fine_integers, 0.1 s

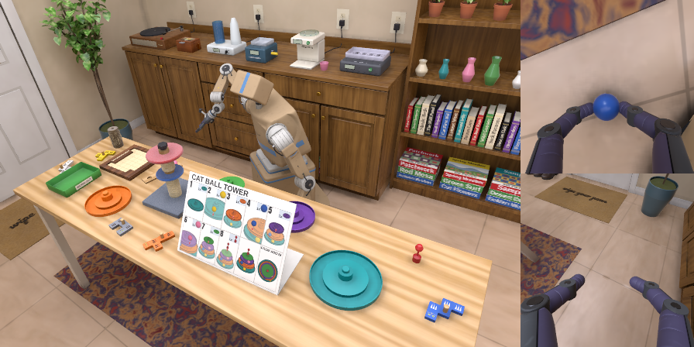R 416 -507 558, 62 -38 -69, -50 -87 3, 60, tips 0 -38 146, 0 38 146. L 55 371 28, 0 0 -100, 34 -94 0, 29, tips 0 22 145, 0 -24 146. Base. Camera 651 1824 1754, -22 -79 -58, -94 32 -8
41621,-50674,55789,26080,-6730,11055,5953,0,-3818,14579,0,3795,14642,5526,37095,2760,30909,5449,21,2891,0,2193,14512,0,-2358,14602,0,0,0

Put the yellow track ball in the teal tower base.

41652,-50617,57207,26090,-6748,11104,5979,0,-3836,14581,0,3820,14645,5757,37089,4097,30909,5441,32,1426,0,-589,13177,0,1827,12326,0,0,0
